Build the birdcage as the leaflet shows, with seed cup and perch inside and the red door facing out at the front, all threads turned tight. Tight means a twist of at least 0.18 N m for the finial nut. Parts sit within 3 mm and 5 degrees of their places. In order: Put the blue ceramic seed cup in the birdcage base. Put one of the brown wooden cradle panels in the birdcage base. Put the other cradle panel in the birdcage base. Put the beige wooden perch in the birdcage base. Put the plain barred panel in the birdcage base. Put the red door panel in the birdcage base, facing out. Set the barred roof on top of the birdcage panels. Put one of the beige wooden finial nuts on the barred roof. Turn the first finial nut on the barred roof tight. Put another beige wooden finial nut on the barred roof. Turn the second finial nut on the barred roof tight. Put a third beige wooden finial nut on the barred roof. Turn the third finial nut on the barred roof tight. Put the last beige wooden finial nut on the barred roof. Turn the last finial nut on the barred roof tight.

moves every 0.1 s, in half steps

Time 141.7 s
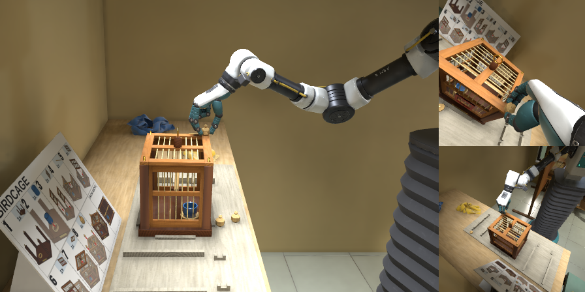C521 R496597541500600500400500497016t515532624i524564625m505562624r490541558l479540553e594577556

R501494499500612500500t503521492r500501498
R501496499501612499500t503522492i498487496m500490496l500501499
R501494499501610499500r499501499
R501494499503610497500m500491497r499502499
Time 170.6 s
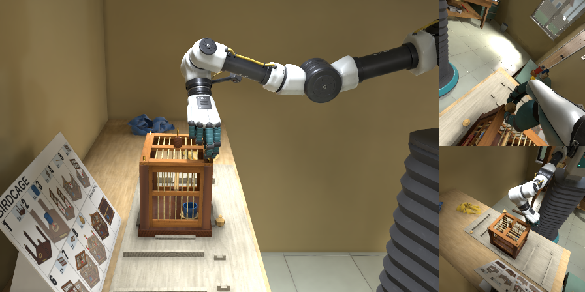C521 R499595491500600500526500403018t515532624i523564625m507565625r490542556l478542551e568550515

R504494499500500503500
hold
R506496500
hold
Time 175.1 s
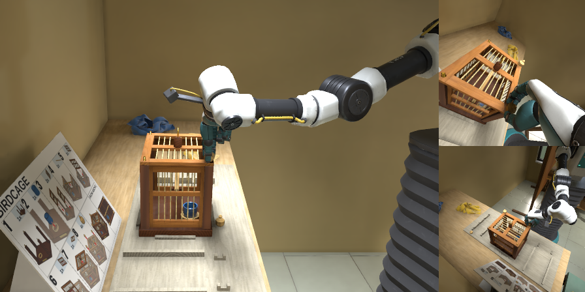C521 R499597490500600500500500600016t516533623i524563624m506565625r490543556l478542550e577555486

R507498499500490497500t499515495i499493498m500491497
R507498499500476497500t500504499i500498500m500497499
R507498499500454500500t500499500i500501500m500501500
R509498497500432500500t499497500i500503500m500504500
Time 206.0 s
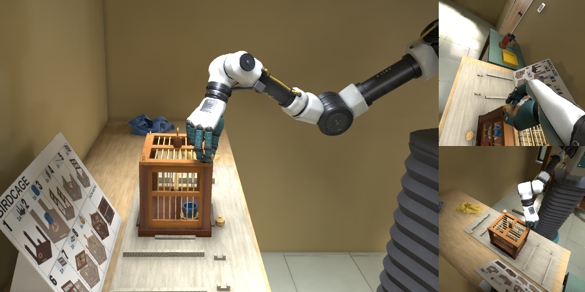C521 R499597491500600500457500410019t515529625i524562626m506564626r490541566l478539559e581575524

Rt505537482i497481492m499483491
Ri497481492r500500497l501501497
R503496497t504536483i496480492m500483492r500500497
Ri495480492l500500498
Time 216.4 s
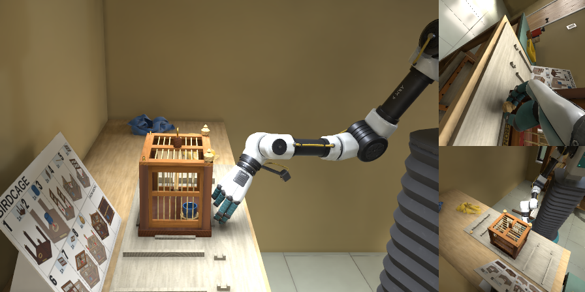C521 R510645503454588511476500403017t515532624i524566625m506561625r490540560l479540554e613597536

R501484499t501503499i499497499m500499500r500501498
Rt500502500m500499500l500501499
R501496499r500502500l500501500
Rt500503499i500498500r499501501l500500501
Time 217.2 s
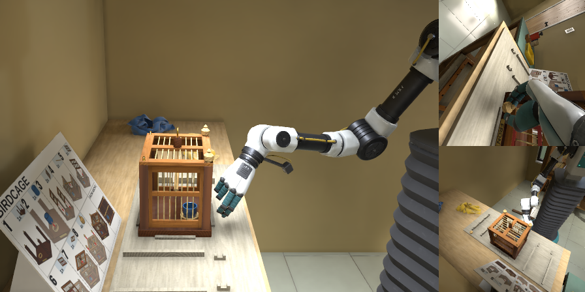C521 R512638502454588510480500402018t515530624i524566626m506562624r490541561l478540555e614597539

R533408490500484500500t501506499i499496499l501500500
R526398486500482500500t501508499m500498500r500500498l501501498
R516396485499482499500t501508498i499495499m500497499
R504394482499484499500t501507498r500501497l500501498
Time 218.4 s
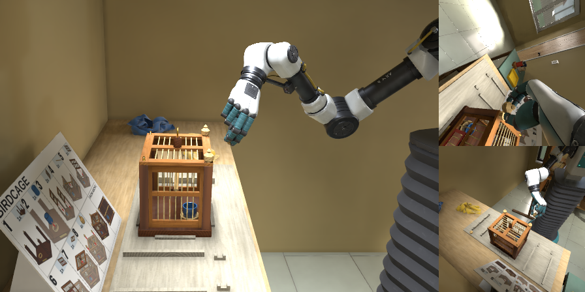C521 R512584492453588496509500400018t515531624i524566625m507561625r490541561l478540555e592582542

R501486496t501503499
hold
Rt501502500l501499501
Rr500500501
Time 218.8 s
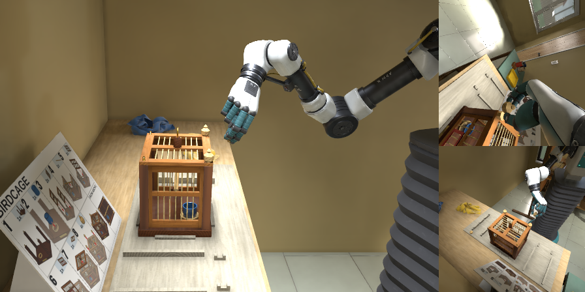C521 R512583492453588496509500400018t516530625i524566625m507561625r490541561l479540556e591582541

Rt500502500m500500499r500499502l500500502
Ri500498500
R504498499t500502499
Rr500500501l500500501
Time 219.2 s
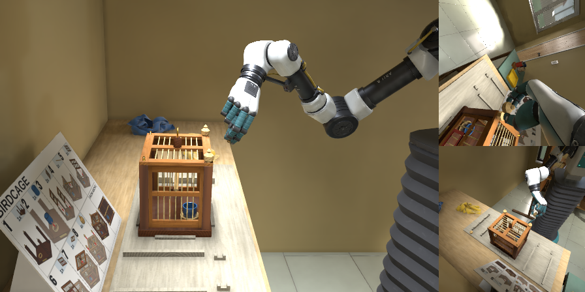C521 R512584492453588496509500400019t515530625i524566626m507561625r491540563l478540557e592582541

Rm500500501
hold
hold
Rt500501500 B501497501
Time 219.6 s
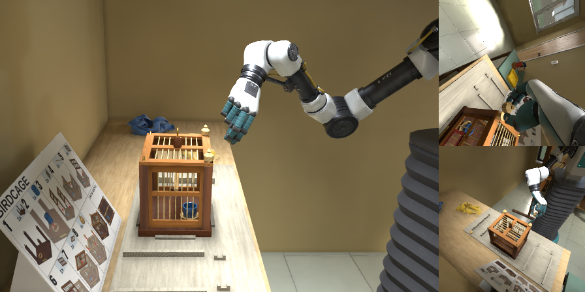C521 R512584492453588496509500400019t515530624i524566626m507562626r491540564l478540558e592582541

Rr500500501 B505488506
B510476512
B516463519
B521453524
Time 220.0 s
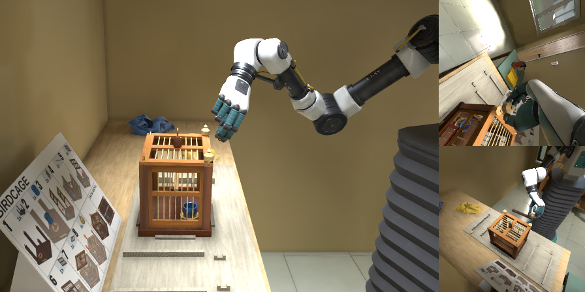C521 R504583494453588494513500401019t515529625i524565626m507562626r491540565l478540558e583582546

B524446527
Rl501499501 B525442529
R503496494 B526441529
B524445528
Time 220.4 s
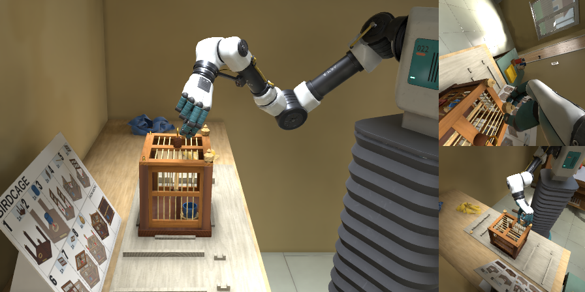C521 R481584499454588490521500402019t515529625i524565626m507562626r491540565l479539559e558582556

B521451525
B518459521
B513471514
B507484508
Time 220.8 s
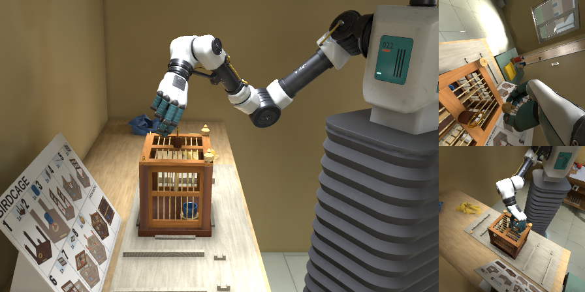C521 R468584499455588488526500403019t515529625i524565626m507562626r491540565l479539559e539582560

hold
hold
hold
hold
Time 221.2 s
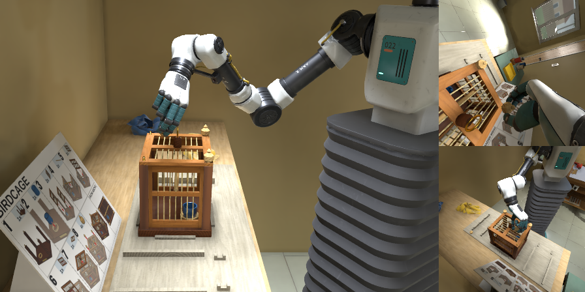C521 R470583498454588488526500404019t515529625i524565626m507562626r491540565l479539559e538582561

hold
hold
hold
hold
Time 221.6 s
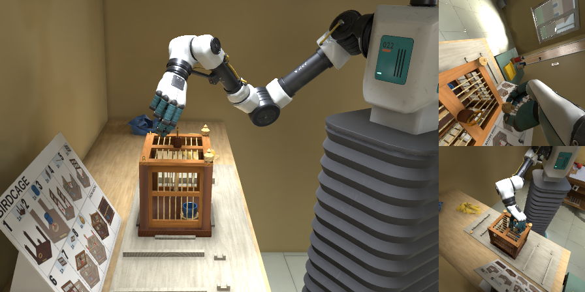C521 R468584499455588488526500404019t515529625i524565626m507562626r491540565l479539559e538582561

hold
R489506483501490499500
R468518467500480497500
R455526451501472496500
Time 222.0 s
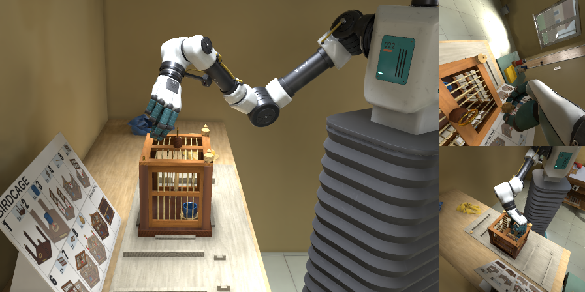C521 R464586494457589484535500406019t515529625i524565626m507562626r491540565l479539559e536581556

R457530447501470496500
R474532459501476496500
R489530477501486499500
R500516494500494500500
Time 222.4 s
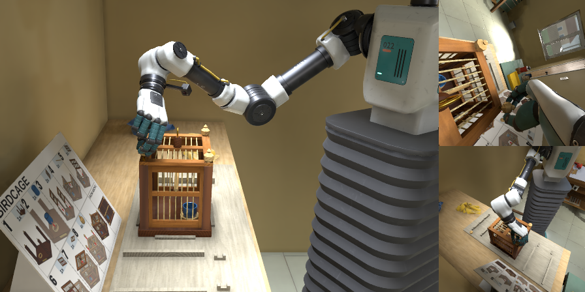C521 R459593487463590479548500412019t515529625i524565626m507562626r491540565l479539559e532576543

R503502500
hold
hold
hold
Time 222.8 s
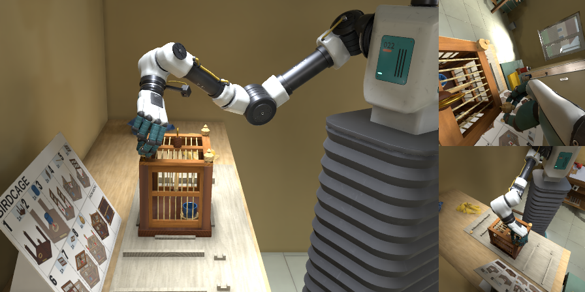C521 R459594487463590478548499413019t515529625i524565626m507562626r491540565l479539559e532576543

R503500497
R503504500
hold
hold
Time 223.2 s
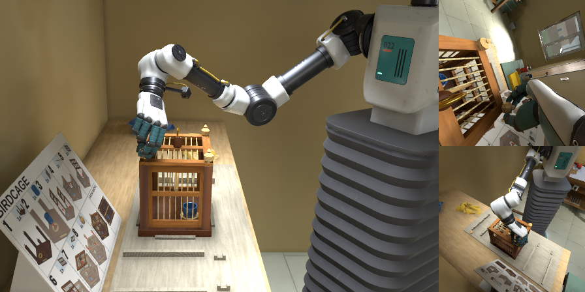C521 R459595487463590478548499413019t515529625i524565626m507562626r491540565l479539559e532576543

hold
R504496499
hold
R504498499t501507498i499498499m500498499r499500499l500500499
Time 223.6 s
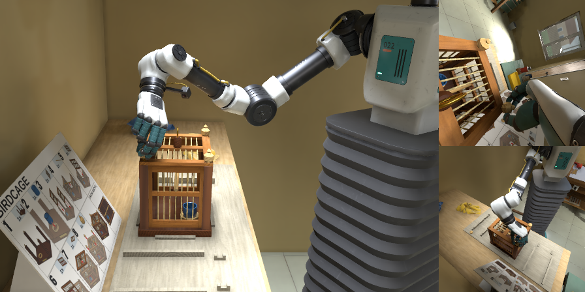C521 R459595487463590479548499412019t515529625i524565626m507562626r491540565l479539559e532576543

R501502499501502499500t501508498i499497499r499500497l500500498
R501504499501510496500m500498499r500500497l500500497
R503502497501518496500t501509498i499494499m499496499r500500497
R504500499500530497500t502512497i499493499m499495498r500500497l501501498
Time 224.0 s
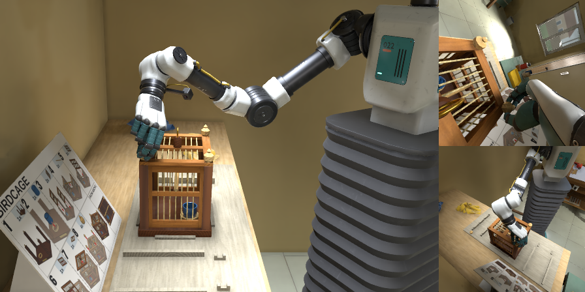C521 R459596487463591482541499409017t515531624i524565625m506560625r490540562l479539556e533577543

R506498497500546497500t502514496i499492498m500494497l501501498
R506498497500568500500t502513496i499494498m500496498r500500497l501501498
R504498496500586500500l500500498
R506498494501596501500t503512497r500501497l500500498
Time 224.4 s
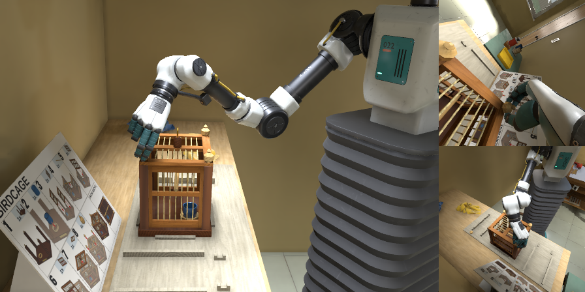C521 R459596488460592501493498400016t514532624i524565625m506560625r490540559l479540553e540585540

R504498493501602501500l500501498
R503498494501604501500t503513496i499493498
R503498494501602501500r500501499l500501499
R501496496501600501500t504512497i499494499l500501499
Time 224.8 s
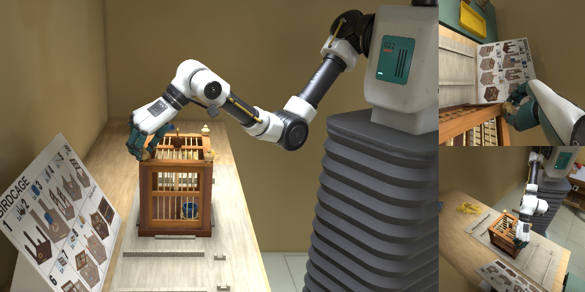C521 R459596488471592527430499429016t514532624i524565625m506560625r490541557l478541551e551588523

R500496494501602501500r500501499
R500498494501602501500
R500498494501602501500m500497499r499501499
R499496496501598501500t503511497i499495499
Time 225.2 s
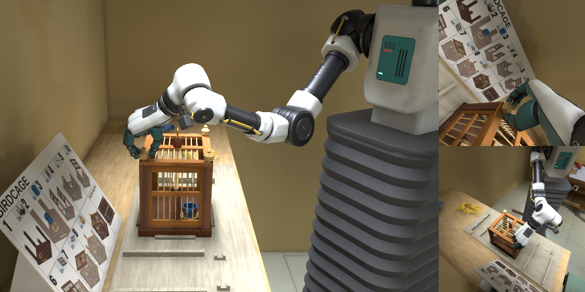C521 R460596488495592539400499491016t514531624i524565626m506560625r490542556l478542551e552580509

R499496496501594501500t503509497m500498499
R500496497501580501500t504508498i499496499r500501500
R501496499501548501500t504508498i500497499m500499499r500500501l500500501
Rt504510498i500496499m500498500
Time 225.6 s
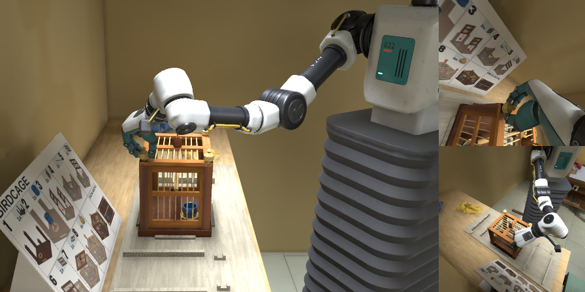C521 R460596488512592538407498535017t514531624i524565626m506561625r490543556l478542551e544567502

Rt504511497m500497499
Rt504512497i499495499m500496499
Rt504510498m500497499r500501499l500500499
R501496499501494499500t501504499i500498499m500499499l500500499
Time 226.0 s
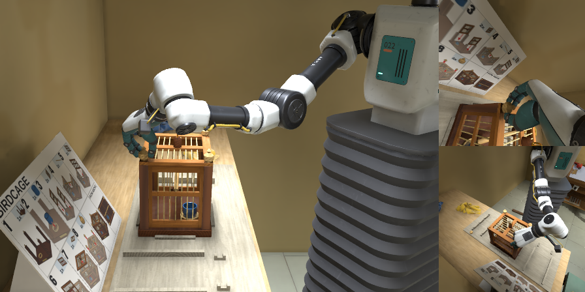C521 R460596488512592538407498535017t515531624i524565626m506561625r490543556l478542551e544567502

R501496499501484499500t500499500i500501500m500501500r500499500l500500501
R503498497496462499500t500497500i500503500m500503500r500499501l500500501
R506498500489440500500t500496500i500505500m500505500
R506496503484426501500t500495500m500508500r500499502l500500501
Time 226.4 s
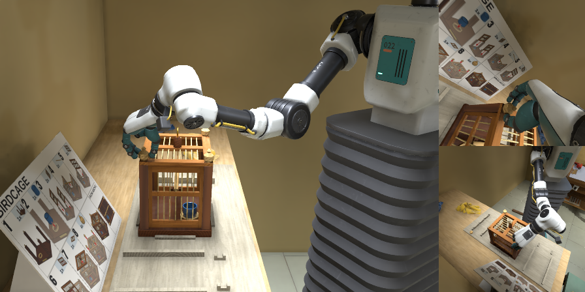C521 R460596487501593536400499506025t514527625i524569626m506565625r490542557l477542552e548574505

R507494504483416500500i500502500r500497503l501497503
R506494503482408496500t501498500r500499506l501499503
R504496501482406493500m500501500l502497504
R501496501482408490500r500500503
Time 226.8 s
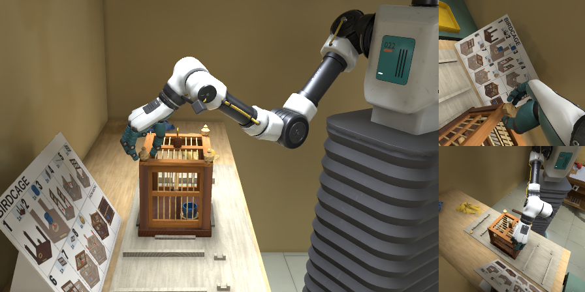C521 R459596487487597520416499446031t515524625i524570626m506570625r490540563l479539556e550585518

R501496501485410487500r500500502l501499503
R503496503487408484500r500500502
R503496503490406481500r500500502
R501496501492410480500l500500501
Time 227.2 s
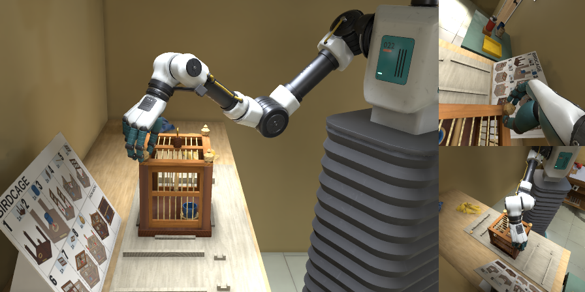C521 R459596487489599505465501406031t515524625i524570626m506570625r490540565l479539558e539582534

R500496500495416480500r500500501
R500496500497420480500
R503494500500428486500l500501501
R504494501500438494500
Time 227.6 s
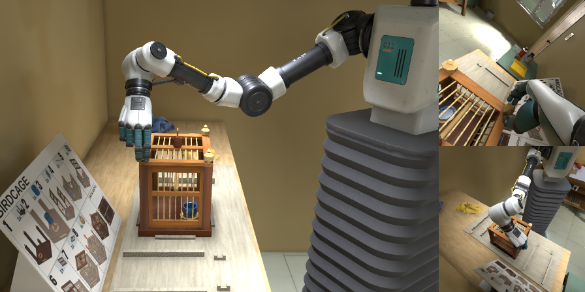C521 R459596487499600501518501402031t515524625i524570626m506570625r490540566l479539559e527567533

R504496501500444497500
R504496501500446500500
R504494499500460500500
hold
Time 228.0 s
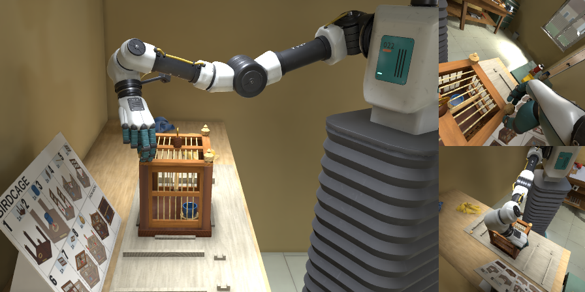C521 R459596487500600500548500412031t515524625i524570626m506570625r490540566l479539560e521552526

hold
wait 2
R504496501
hold
R506494503
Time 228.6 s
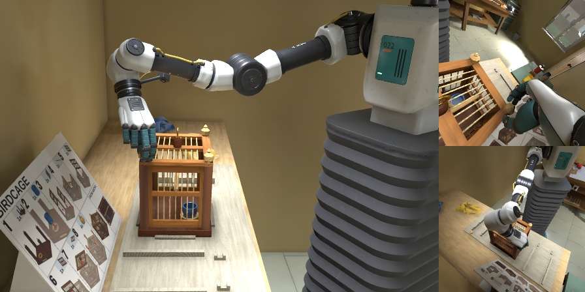C521 R459596487500600500548500412031t515524625i524570626m506570625r490540566l479539560e521551526

hold
hold
hold
Rt500506500i500494500m500495500
hold
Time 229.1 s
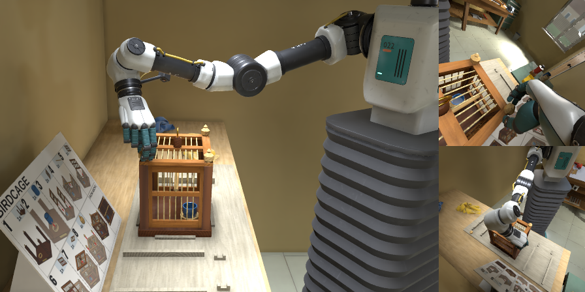C521 R459596487500600500548500412028t515525625i524568626m506569625r490540566l479539560e521552526

R504496499500502500500t500506500i500494500m500495500
R504496499500504500500t500501500i500498500m500499500
R504496499500510500500t501514496i499493498m500494498r500500499l500500498
R506496500500520500500t502526490i498487495m500489495r500500497
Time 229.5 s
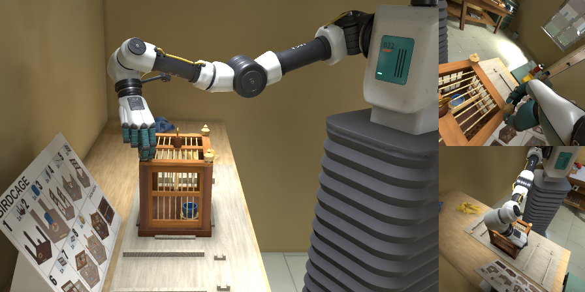C521 R459596487500600500545500411019t515530625i524564626m506564625r490540566l479539559e522553527

R504496499500540500500t503528489i498486495m499489495l501500497
R504496499499558501500t503522492i498489496m499492496r500500497
R506494500499568501500t504516495i498492498m500495498r500500497l501501498
R506496497500584500500t504515495i498492497r500500497l501500498
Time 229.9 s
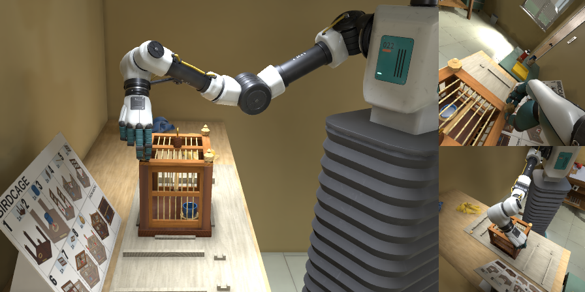C521 R459596488500600500511500401017t514531624i524564625m506563624r490540562l479540556e527567534

R504496499500604500500t504513496r500500497l500500498
R506496497500614500500t503515495r500500497l500500498
R506496497500618500500t503517494i499491497l500500498
R503496497500620500500t504521493i498489497m499492497r500501498l500501498
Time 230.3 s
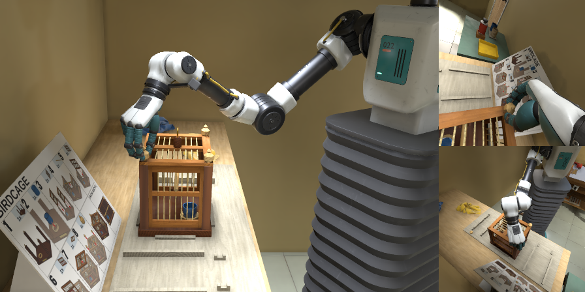C521 R460596488501600500440500420017t514531624i524564625m506563624r490540559l479540553e539582534

R503496497501620501500t505522492i498488496m499491496r500501498l500501498
R503496497501620501500t505523492i498486496m500490496
R501496499501620501500r500501499l500501499
R501496499503620500500m500491497l500501499
